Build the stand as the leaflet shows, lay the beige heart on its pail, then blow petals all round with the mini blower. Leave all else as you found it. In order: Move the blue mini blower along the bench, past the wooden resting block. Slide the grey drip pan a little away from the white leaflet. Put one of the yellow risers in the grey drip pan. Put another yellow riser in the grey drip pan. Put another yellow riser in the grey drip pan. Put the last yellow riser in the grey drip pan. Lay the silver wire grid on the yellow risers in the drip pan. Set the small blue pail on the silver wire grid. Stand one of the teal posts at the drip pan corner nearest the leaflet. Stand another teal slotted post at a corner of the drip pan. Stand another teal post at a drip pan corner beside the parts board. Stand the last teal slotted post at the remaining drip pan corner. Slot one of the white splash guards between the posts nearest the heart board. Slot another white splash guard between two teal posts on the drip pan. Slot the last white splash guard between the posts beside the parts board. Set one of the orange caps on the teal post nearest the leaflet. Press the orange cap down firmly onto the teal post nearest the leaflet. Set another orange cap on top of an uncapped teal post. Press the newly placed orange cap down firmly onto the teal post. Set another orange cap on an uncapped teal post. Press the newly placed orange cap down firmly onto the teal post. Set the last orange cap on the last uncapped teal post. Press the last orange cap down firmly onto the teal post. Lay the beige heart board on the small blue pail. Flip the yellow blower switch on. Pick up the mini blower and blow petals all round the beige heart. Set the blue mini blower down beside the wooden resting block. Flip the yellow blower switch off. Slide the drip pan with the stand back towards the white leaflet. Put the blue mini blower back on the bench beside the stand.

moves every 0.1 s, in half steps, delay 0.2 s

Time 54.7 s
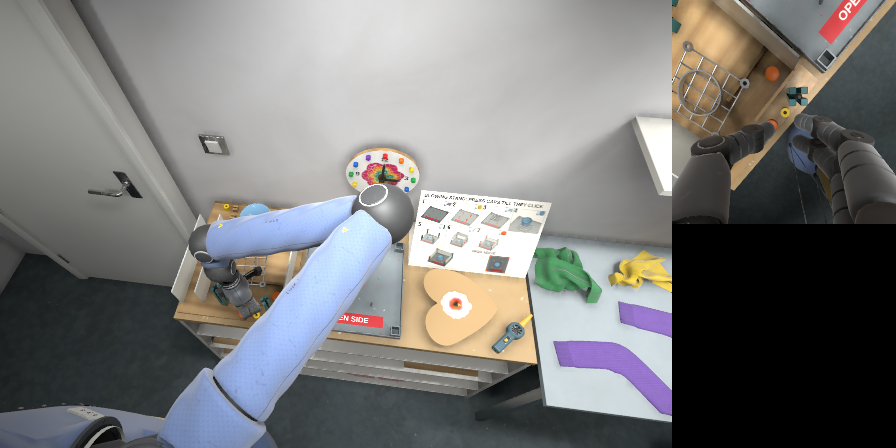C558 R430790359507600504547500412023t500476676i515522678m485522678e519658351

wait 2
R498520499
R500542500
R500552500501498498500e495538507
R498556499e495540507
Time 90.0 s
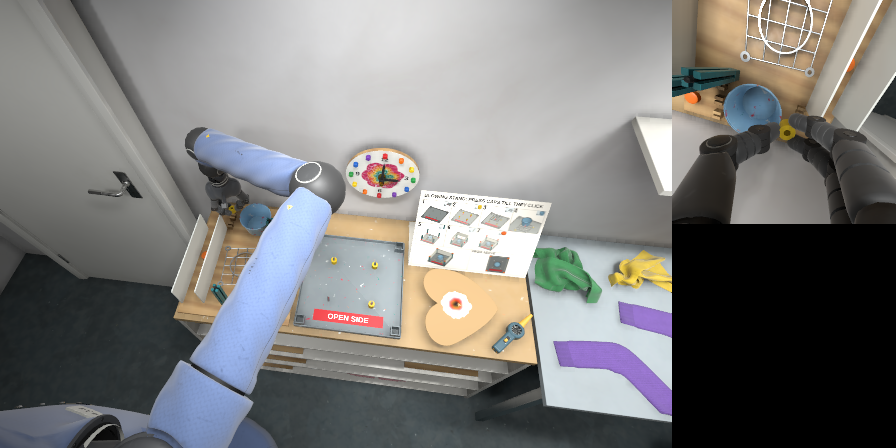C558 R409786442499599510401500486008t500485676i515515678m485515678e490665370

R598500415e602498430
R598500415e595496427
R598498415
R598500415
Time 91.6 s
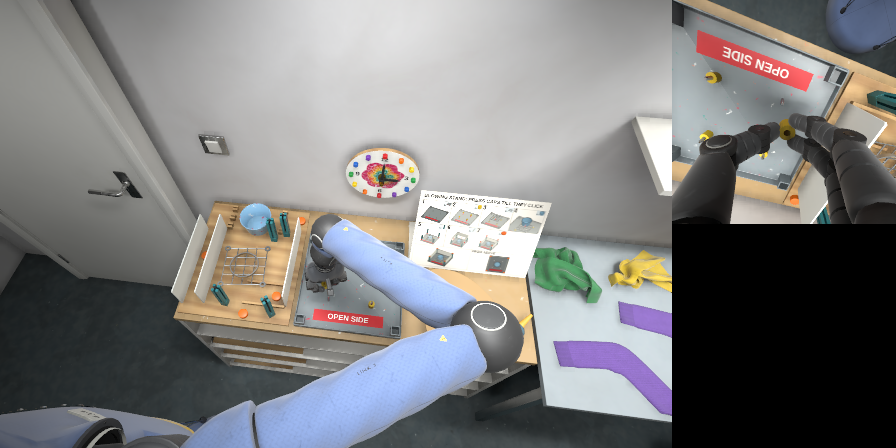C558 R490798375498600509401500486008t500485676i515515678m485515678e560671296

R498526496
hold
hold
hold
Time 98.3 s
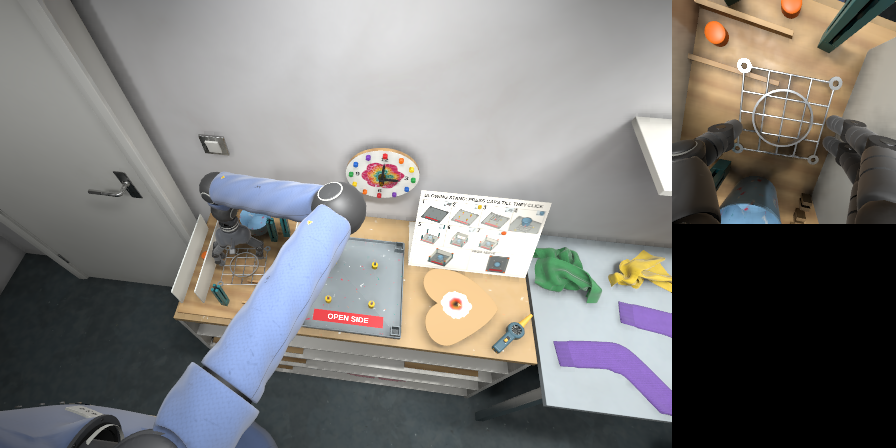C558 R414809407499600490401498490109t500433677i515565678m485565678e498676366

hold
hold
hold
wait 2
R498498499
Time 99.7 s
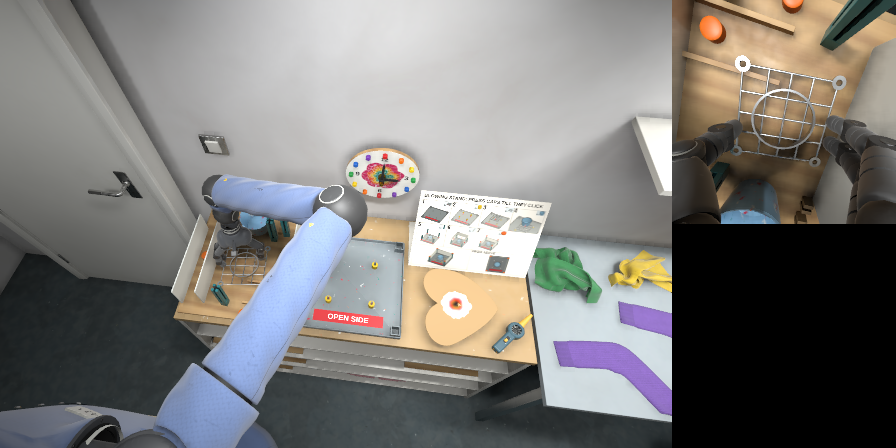C558 R414812407498600491401497490109t500433677i515565678m485565678e499678365

R498524499
R497512498
Rt500506500i500496500m500496500
Rt500507500i500495500
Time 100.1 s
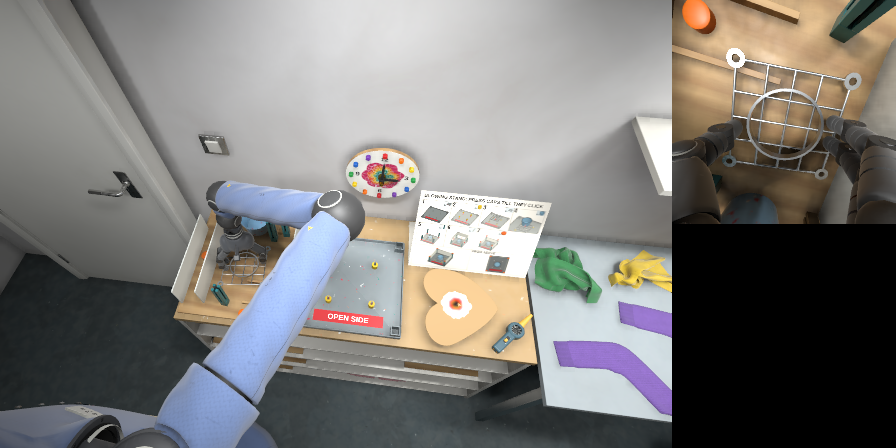C558 R415819407499600491401498490110t500433677i515565678m485565678e498683365

Rm500496500
R497504498i500495500m500495500
Ri500501500
Ri500501500m500495500
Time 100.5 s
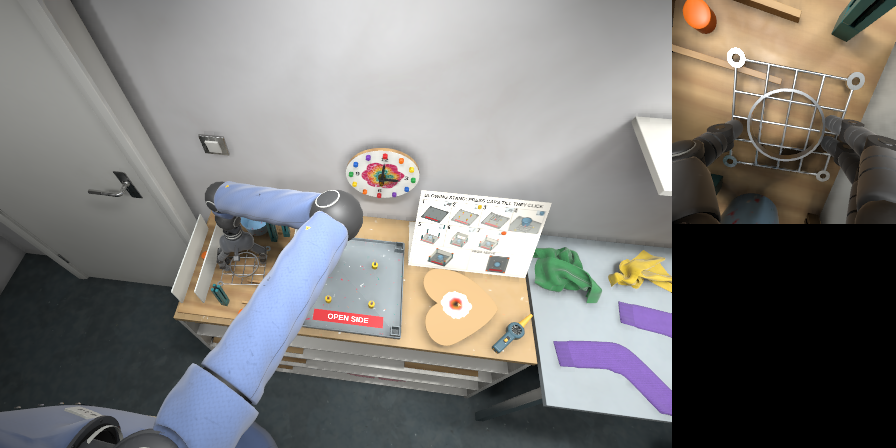C558 R415819407500600492401499490105t500434676i515562678m485562678e497683366

Rt500506500m500501500
Rt500507500
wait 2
Rt500506501
hold
Rt500507501i500496500m500496500
Rt500513500i500491500m500491500
Rt500518500i500487500m500487500
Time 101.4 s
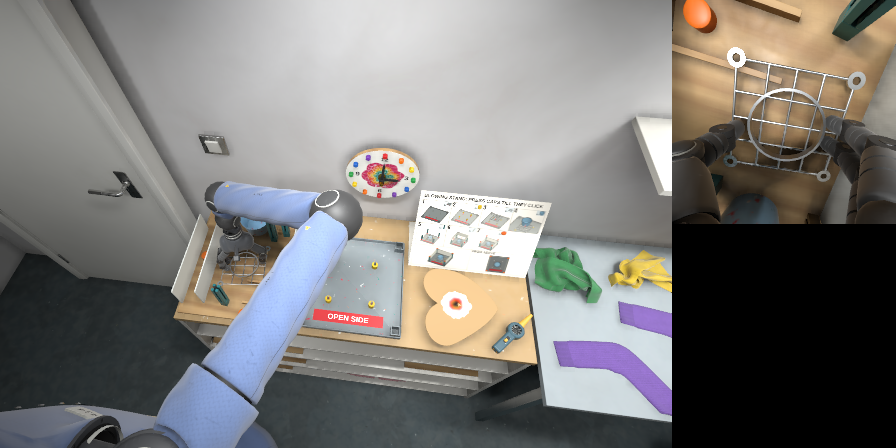C558 R415819407500600492401499490103t500436676i515563678m485561678e497683366

hold
Rt500516500i500488500m500489500
hold
hold
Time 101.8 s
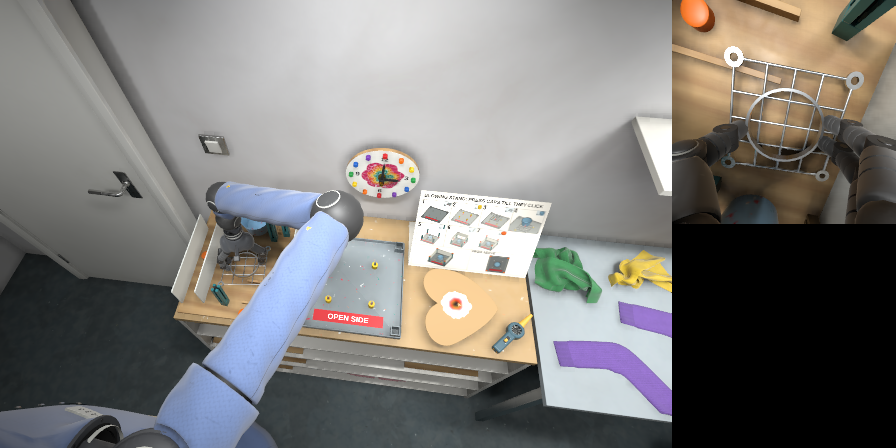C558 R415820407499600492401498490095t500441676i515560678m485557678e497683366

hold
R497476498
R497446498e513468495
R499414497e521448490
R507394497
R525396493500500500500
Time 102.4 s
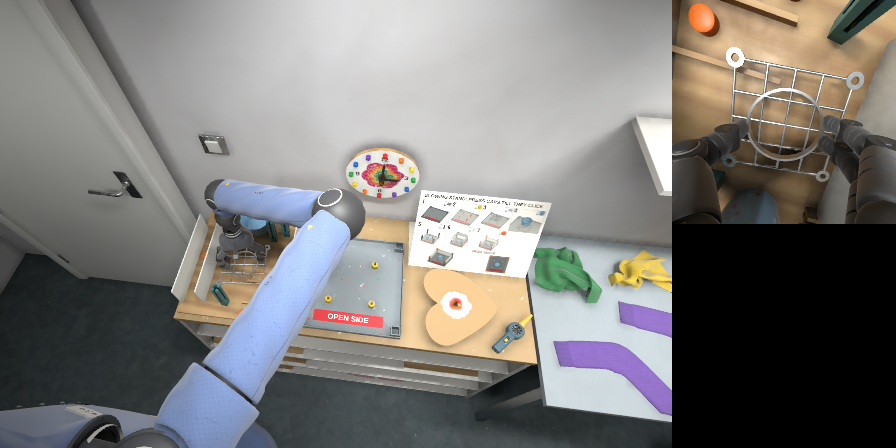C558 R415815407499600492401498490094t500442677i515560678m485557678e498680365

R543416491500502500500e547446471
R571440486500504500500
R593464482501504498500
R611482477501504498500
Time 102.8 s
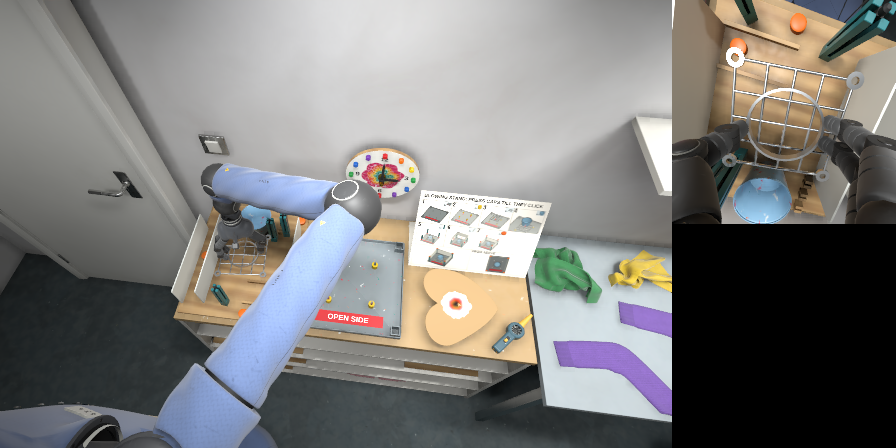C558 R420794406498600493400497490094t500442677i515560678m485557678e507667361

R620490478503504499500e581492429
R625494477503504499500e580492424
R624494476503504499500e578494420
R620494474502504497500e573498419
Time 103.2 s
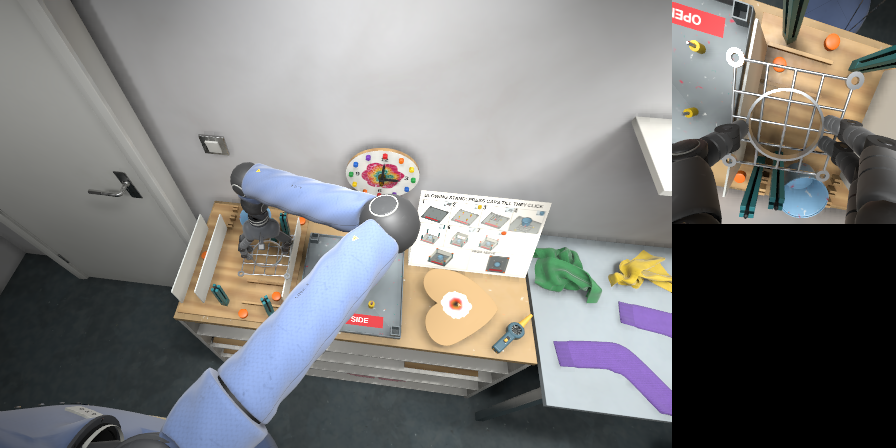C558 R440790402498600494400498493094t500442677i515560678m485557678e525663347

R619494476502504497500e565500421
R624496476504504498500e564500415
R622494478504504498500e558502416
R622496478504506498500e553504417
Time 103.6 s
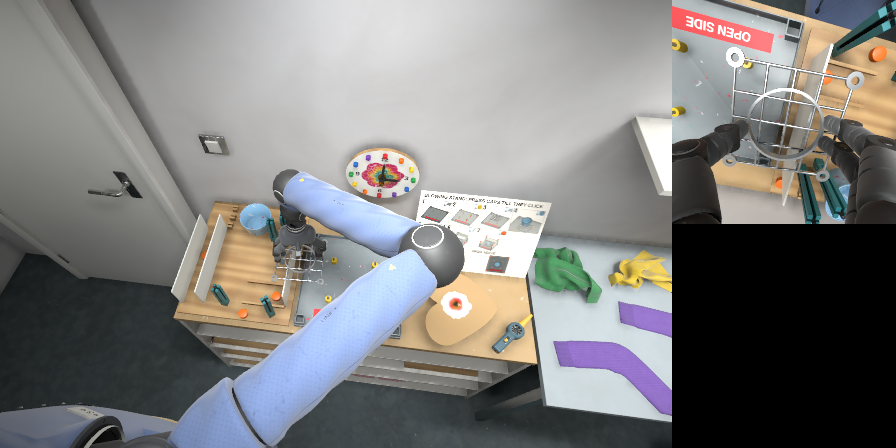C558 R472789397499600497400498496094t500442677i515560678m485557678e542661328

R616504476e548510421
R597518480501504498500e533518442
R579540484e523522460
R548562490501502498500e507528486
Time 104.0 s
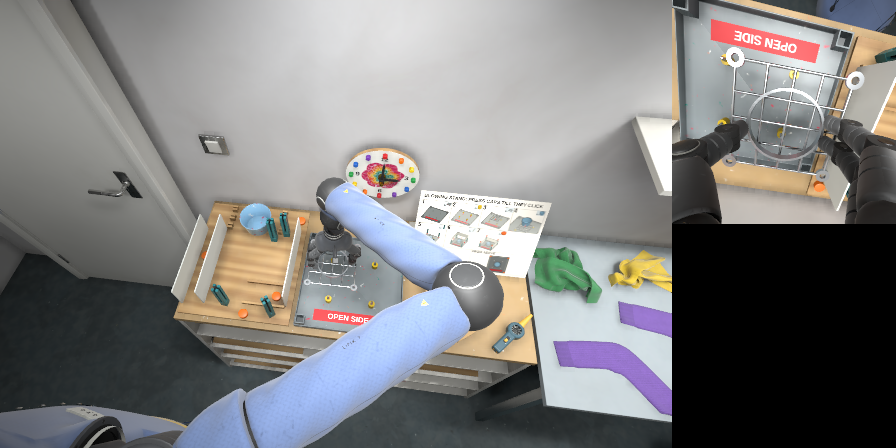C558 R499790393499600499400499500094t500442677i515560678m485557678e554662310

R529576493e504534498
R511568495e499534509
R501546498e494522513
R497522498
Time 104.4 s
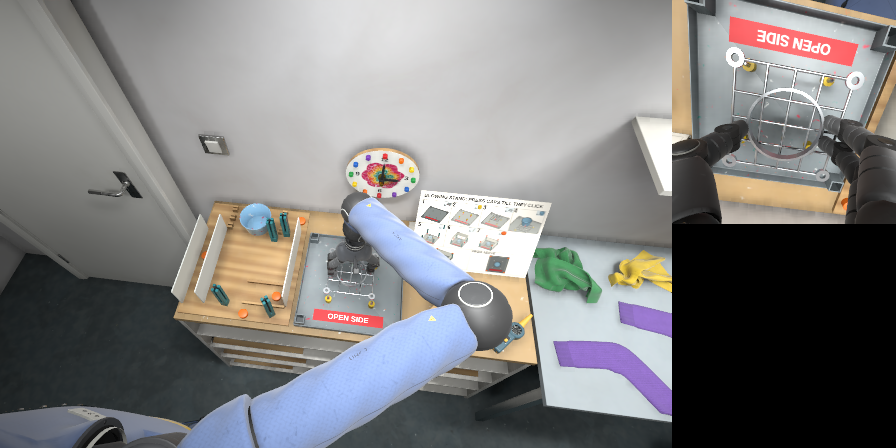C558 R511801390499600500400499501094t500442677i515560678m485557678e557668305

R497502498
hold
hold
R497496498501500498500
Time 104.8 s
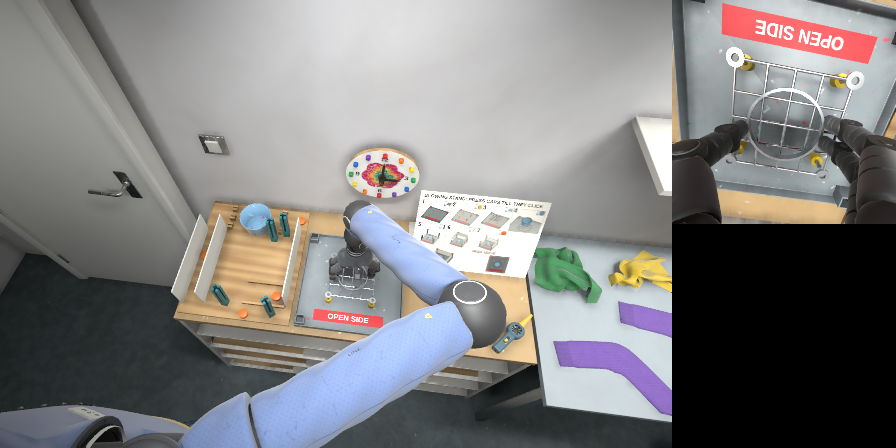C558 R513810390499600500400499502094t500442677i515560678m485557678e556670306

hold
hold
hold
R497504501
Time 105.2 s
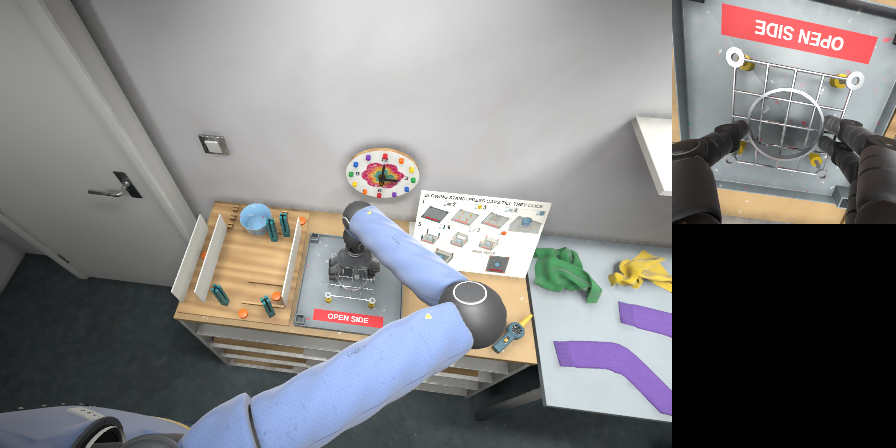C558 R512810390500600500400500501094t500442677i515560678m485557678e556670306

R496510499499500497500
R496514499
R496512499
R497512498
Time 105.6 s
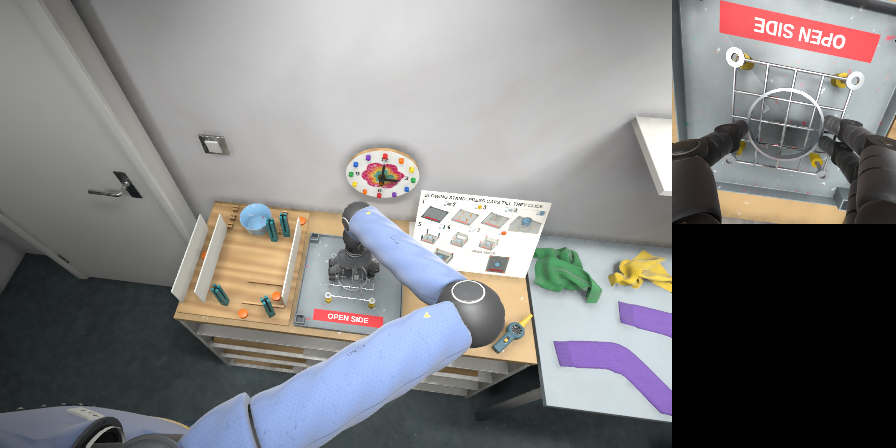C558 R512812390501600500400501501094t500442677i515560678m485557678e555671307

R499512497
R499514497
R497512498
hold
